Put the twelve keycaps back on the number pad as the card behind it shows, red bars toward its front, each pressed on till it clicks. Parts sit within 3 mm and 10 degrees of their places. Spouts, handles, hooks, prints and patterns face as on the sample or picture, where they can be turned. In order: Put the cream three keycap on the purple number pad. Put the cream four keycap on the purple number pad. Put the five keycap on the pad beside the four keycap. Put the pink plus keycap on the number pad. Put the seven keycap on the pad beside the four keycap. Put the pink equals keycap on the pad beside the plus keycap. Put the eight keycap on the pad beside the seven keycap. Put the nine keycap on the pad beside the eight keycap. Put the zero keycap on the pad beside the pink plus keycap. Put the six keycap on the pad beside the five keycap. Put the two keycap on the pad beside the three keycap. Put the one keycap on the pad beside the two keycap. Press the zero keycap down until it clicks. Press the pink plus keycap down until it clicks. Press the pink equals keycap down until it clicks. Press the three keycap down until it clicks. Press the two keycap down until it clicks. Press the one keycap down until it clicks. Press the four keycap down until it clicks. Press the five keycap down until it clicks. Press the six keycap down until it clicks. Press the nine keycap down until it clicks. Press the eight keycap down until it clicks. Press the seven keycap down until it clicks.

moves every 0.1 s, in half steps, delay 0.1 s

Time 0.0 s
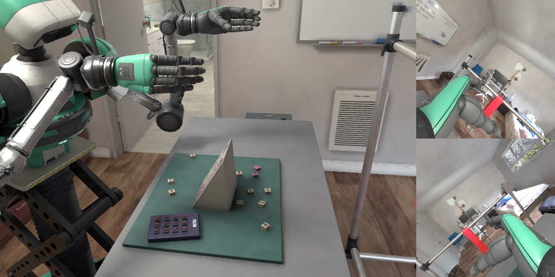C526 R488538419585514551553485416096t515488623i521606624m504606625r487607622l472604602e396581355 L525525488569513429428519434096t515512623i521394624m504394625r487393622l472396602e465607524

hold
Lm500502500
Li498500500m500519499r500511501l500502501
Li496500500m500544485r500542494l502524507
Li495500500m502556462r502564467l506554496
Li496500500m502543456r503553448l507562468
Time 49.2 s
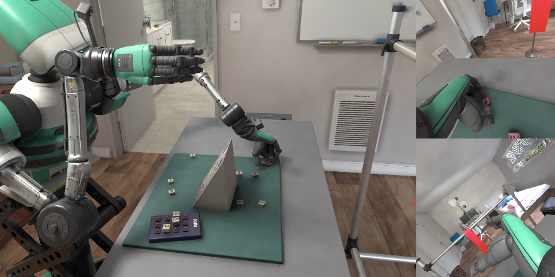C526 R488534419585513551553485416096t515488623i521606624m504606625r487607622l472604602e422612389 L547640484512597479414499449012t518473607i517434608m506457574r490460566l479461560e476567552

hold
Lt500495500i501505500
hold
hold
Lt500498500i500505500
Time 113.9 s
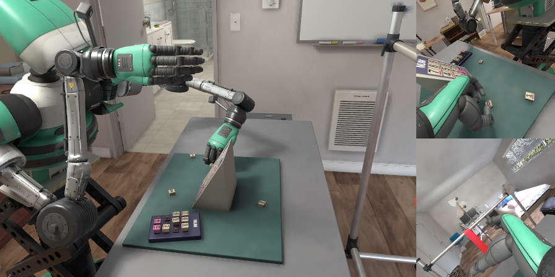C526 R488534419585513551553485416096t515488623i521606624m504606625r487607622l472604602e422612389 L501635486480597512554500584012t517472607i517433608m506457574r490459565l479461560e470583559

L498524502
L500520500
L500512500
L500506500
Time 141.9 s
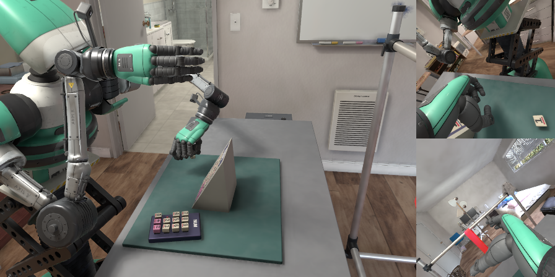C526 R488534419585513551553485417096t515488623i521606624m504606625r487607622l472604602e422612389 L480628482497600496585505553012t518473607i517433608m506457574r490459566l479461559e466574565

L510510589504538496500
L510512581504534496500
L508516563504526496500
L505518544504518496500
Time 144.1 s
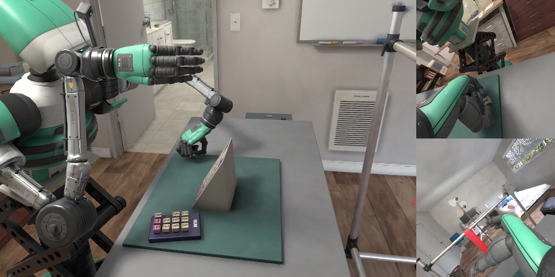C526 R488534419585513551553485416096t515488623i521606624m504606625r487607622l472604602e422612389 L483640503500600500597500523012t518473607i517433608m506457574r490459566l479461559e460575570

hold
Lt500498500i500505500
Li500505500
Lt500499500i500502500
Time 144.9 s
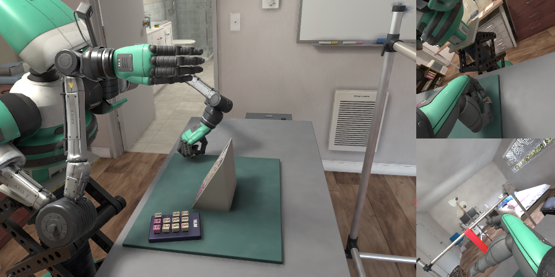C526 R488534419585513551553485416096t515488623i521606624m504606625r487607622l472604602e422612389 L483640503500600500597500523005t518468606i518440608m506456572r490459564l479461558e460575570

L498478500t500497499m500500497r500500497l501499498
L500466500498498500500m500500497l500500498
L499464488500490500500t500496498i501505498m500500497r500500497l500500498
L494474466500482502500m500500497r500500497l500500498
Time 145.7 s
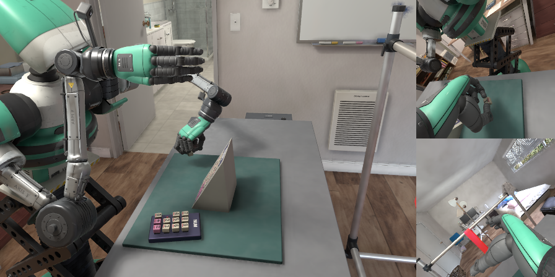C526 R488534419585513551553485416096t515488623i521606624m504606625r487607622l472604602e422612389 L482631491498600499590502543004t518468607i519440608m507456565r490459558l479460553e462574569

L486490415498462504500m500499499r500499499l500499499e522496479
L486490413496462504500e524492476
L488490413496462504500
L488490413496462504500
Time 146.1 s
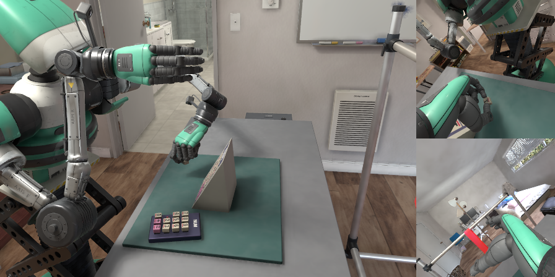C526 R488535419585513551553485416096t515488623i521606624m504606625r487607622l472604602e422612389 L479629473495600497575506566005t518468607i519440608m507456564r490458557l478459552e467573564

L488490413496462502500
L486492415494460502500
L486494415494460502500
L486494415494462502500
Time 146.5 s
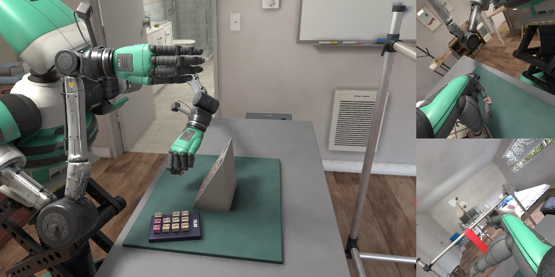C526 R488534419585513551553485416096t515488623i521606624m504606625r487607622l472604602e422612389 L476627455494600493554509584005t518468607i519440608m507455564r490458557l478459552e472574558

L488496415496462500500e527488458
L488496417496460500500e527482452
L488496417494460500500e525480452
L488498417494462500500
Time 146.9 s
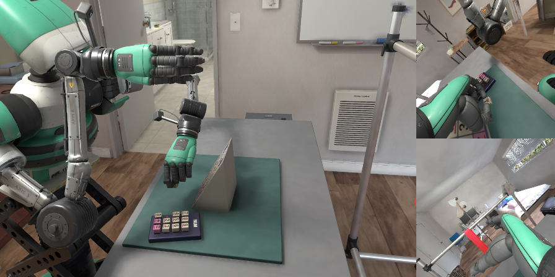C526 R488535419585513551553485416096t515488623i521606624m504606625r487607622l472604602e422612389 L473626437496599489528511595005t518468607i519440608m507455564r490458557l478459552e478572549

L488498419494464500500
L487502427494466500500
L490506439496472498500
L493512455496480498500
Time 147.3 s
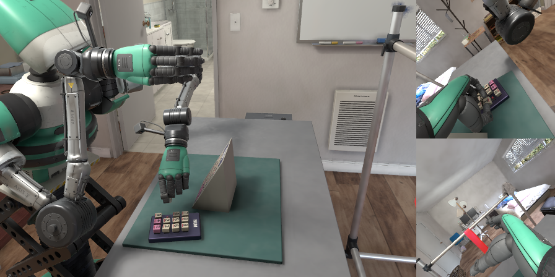C526 R488535419585513551553485416096t515488623i521606624m504606625r487607622l472604602e422612389 L471626421498599485504515599005t518468607i519440608m507455564r490458557l478459552e483569537

L498516474498486498500
L499516490
L500514498
hold
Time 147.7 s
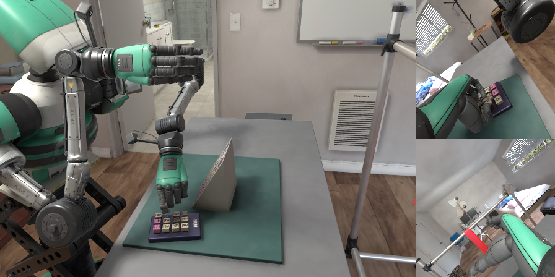C526 R488534419585513551553485416096t515488623i521606624m504606625r487607622l472604602e422612389 L470630416500599485496515599005t518468607i519440608m507455564r490458557l478459552e485570530

L500502500
Le500494500
hold
L500500500
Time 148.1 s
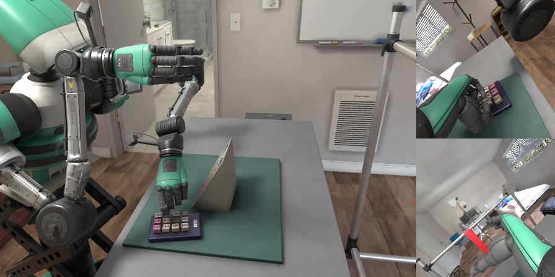C526 R488534419585513551553485416096t515488623i521606624m504606625r487607622l472604602e422612389 L470630416500599484496516599005t518468607i519440608m507455564r490458557l478459552e485570530

hold
hold
hold
L500504502500498504500
L500508502498498506500
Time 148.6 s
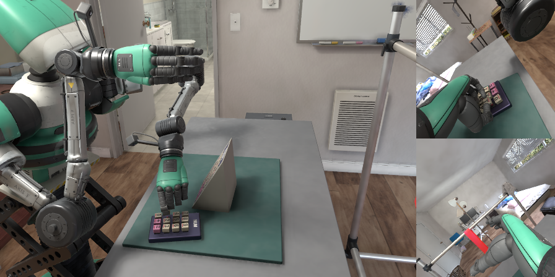C526 R488534419585513551553485416096t515488623i521606624m504606625r487607622l472604602e422612389 L470630416500599484496516599005t518468607i519440608m507455564r490458557l478459552e485570530

L500512502498498506500
L500514502
L500512500
L500506500
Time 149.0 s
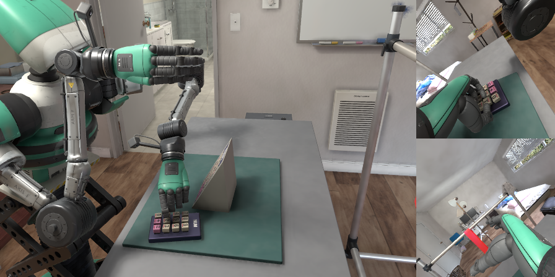C526 R488534419585513551553485416096t515488623i521606624m504606625r487607622l472604602e422612389 L470633417497599483494517598005t518468607i519440608m507455564r490458557l478459552e485572531

L500504500t501497498i500505497
hold
hold
hold
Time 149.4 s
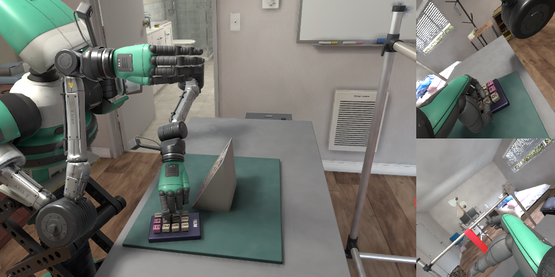C526 R488534419585513551553485416096t515488623i521606624m504606625r487607622l472604602e422612389 L470634416497599483494517598005t518468606i518440608m507455564r490458557l478459552e485573530

hold
Lt500499500i501503499
L500498500t499500500i500501500
L500496500t500501500i500499500
L500492500t500502500i499498500
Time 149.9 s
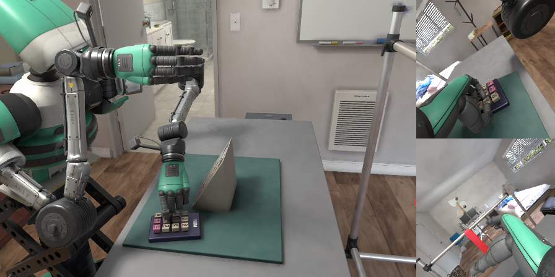C526 R488534419585513551553485416096t515488623i521606624m504606625r487607622l472604602e422612389 L470634416497599483494517598005t518468607i518440609m507455564r490458557l478459552e485573530

L500488500t500503500i499497500
L498482500t500504500i500494499m500501504r500500502l500502502
L498468500i500496499m500501507l501502503
L494456502496496498500m500501507r500501506l501501505
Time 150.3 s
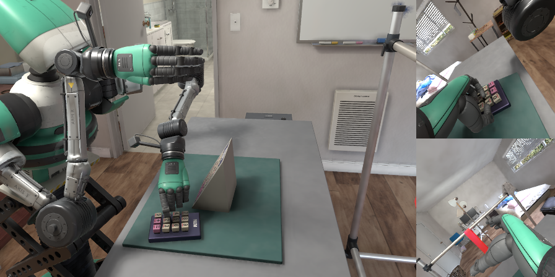C526 R488534419585513551553485416096t515488623i521606624m504606625r487607622l472604602e422612389 L470632416497599483494517598009t518471606i518437608m507456565r490458558l478459552e485572531

L484456505490492495500t499500500m500500506l501500504
L473466508484490495500r500500504l500500503e494502524
L471478508484490495500m500500503r500500502l500500502e494508522
L479486507488490495500r500500502l500500502
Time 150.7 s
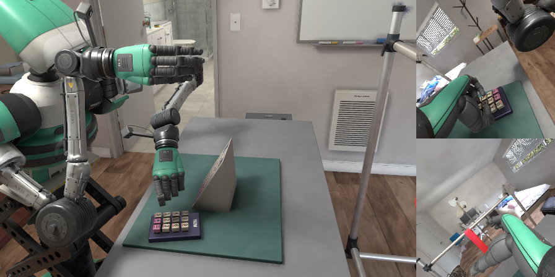C526 R487534419585513551553485417096t515488623i521606624m504606625r487607622l472604602e422612389 L467623417501597477490523597012t518472606i518434608m507457573r490459563l479461557e484570534

L488496503
L494508502496498500500r500501501
L498506500498500500500r500501501
L500504500
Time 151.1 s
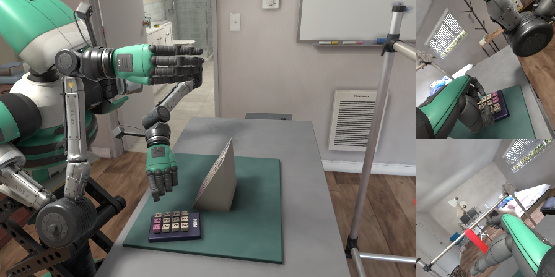C526 R487534419585513551553485416096t515488623i521606624m504606625r487607622l472604602e422612389 L464622418504596471486529595011t517472606i518434608m507457574r490459565l479461559e483573536

hold
hold
hold
Lt504498501i499496502m500500501
Lt525486502i499483509m499501515r500501505l500500501
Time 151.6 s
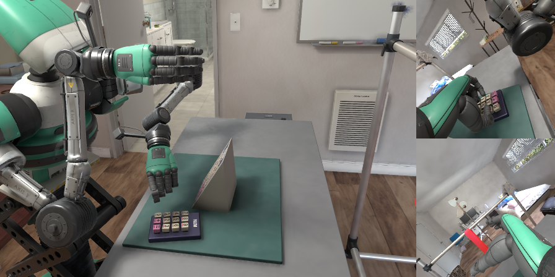C526 R488534419585513551553485416096t515488623i521606624m504606625r487607622l472604602e422612389 L464623418504596471486529595011t517472606i518434608m507457574r490460566l479461559e483573536

Lt543468495i501449506m497471545r498491535l499500516
Lt544451482i503437495m497419545r494448554l493479540
Lt524443470i507448486m499397516r492404532l483436537
Lt498450468i508473485m501420488r494404498l482422513
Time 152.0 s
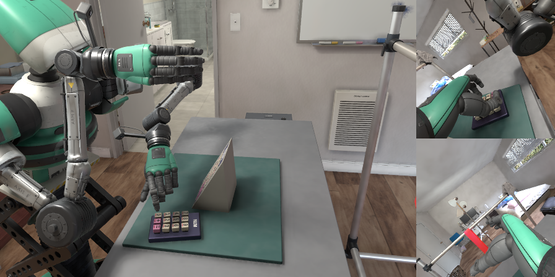C526 R488534419585513551553485416096t515488623i521606624m504606625r487607622l472604602e422612389 L464623418504596471486529595020t558445605i517388616m504432619r489452601l478460577e483573536

Lt488469480i507490492l485440491
Lt489488492i502500501m500492494r500480484l495478489
Lt496506506i495522517m499519511r500504503l498496497
Lt495522513i491556527m499567515r502549521l501516509
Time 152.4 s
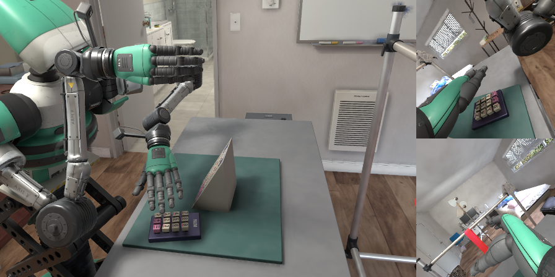C526 R488534419585513551553485416096t515488623i521606624m504606625r487607622l472604602e422612389 L464623418504596471486529595025t559397574i526362602m505353608r482357600l459383591e483573536

Lt485536513i492578520m501597483r506591502l511556508
Lt472545503i498569506m502580458r507591464l518575480
Lt470540495i500541497m502540455r505555451l515559462
Lt479526493i501515497m501509477r502516466l509523462
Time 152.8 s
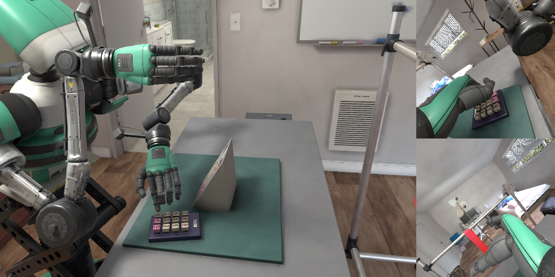C526 R488534419585513551553485416096t515488623i521606624m504606625r487607622l472604602e422612389 L464623418504596471486529595000t543429587i516436628m505448601r488444605l468438600e483573536

Lt490511497m501502493l504503483
Lt496502498m500500495r500501494l502500494
L498504500t498501499i500502499m500500496r500500495l501500496
L498512502
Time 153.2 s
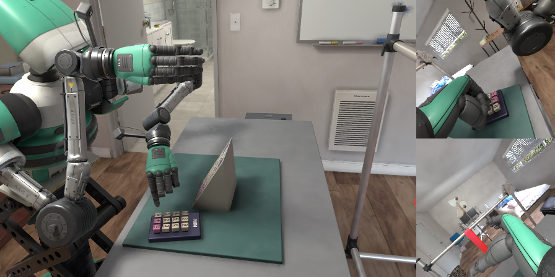C526 R488534419585513551553485416096t515488623i521606624m504606625r487607622l472604602e422612389 L464623418504596471486529595000t523455582i517450625m506457577r490460570l478462563e483573536

L498520502t499501499
L500526502
L498530500
L498530500i500498501
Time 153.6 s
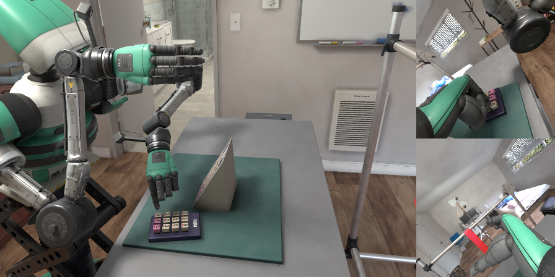C526 R488534419585513551553485416096t515488623i521606624m504606625r487607622l472604602e422612389 L464627418504596471486529595000t521456580i518454624m506457574r490460566l478461559e483576536

L498530500i500498501
L500532502
L502540502
L502540502i499497501
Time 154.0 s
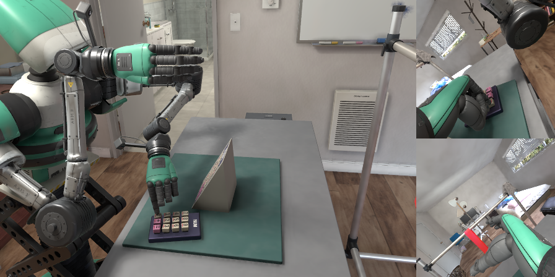C526 R487534420585513551553485417096t515488623i521606624m504606625r487607622l472604602e422612389 L464630418505595469487531594000t521456580i518454624m506457574r490460566l478461559e483579536

L502528500
L502504500e504486494
L503488492e507478488
L503480480
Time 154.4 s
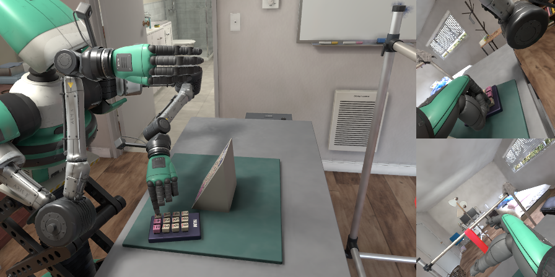C526 R487535420585513551553485416096t515488623i521606624m504606625r487607622l472604602e422613389 L464630418504595470486531594000t521456580i517452625m506457574r490460566l478461559e483578537

L502478474
L500484474i500501500
L499490480
L501494488
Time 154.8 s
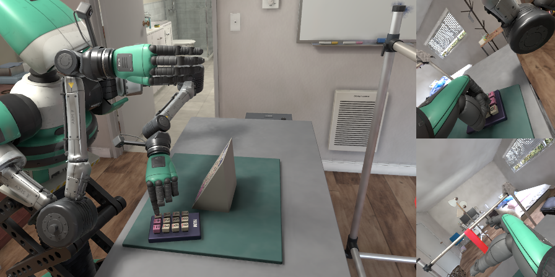C526 R487534419585513551553485416096t515488623i521606624m504606625r487607622l472604602e422612389 L464627414504596471486529595000t521456580i517451625m506457574r490460566l478461559e484576532

hold
hold
hold
L500508500
L500516500
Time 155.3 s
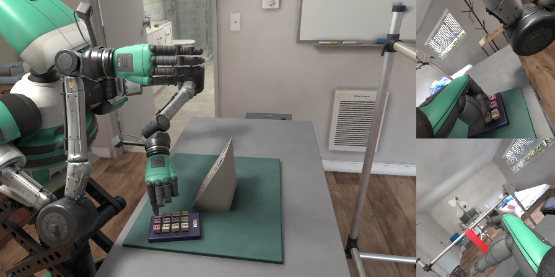C526 R488534420585513551553485416096t515488623i521606624m504606625r487607622l472604602e422612389 L464626412504596471486529595000t521456580i517452625m506457574r490460566l478461559e485575530

L500524500
L500528500
L498532502
L500540502
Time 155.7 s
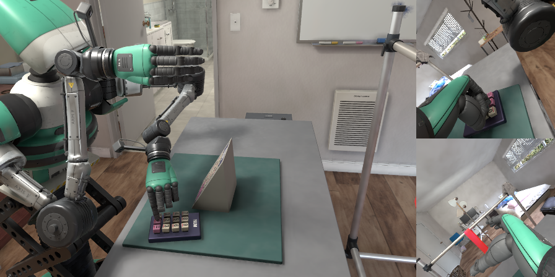C526 R488534420585513551553485416096t515488623i521606624m504606625r487607622l472604602e422612389 L464630412504595470486530594000t521456580i517453624m506457574r490460566l478461559e485578530

L500542502
L502538502
L502516500
L502494496
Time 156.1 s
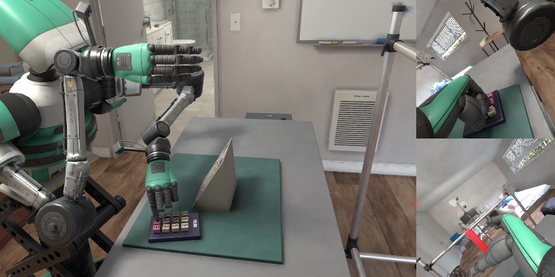C526 R487534420585513551553485417096t515488623i521606624m504606625r487607622l472604602e422613389 L464630412505595468487532594000t521456580i517451625m506457574r490460566l478461559e484580531

L503484486e505478482
L502478478i500501500
L500488474
L500504476
